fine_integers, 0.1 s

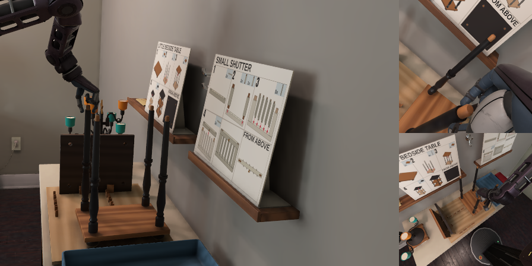R 447 -6 417, 0 0 -100, 100 1 0, 13, tips 12 21 105, 13 58 105, 6 36 57, -8 33 51, -18 34 46. Base. Camera 271 -1473 707, 36 91 -23, 93 -35 9
44675,-591,41688,-22103,-22260,-9,1335,1174,2125,10456,1287,5800,10512,564,3640,5702,-786,3325,5099,-1806,3365,4568,0,0,0

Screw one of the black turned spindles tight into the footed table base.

44706,-733,41647,-17100,-26287,3,1372,1271,2326,10456,1287,5661,10512,564,3652,6079,-837,3379,5374,-1805,3315,4814,-1,6,0
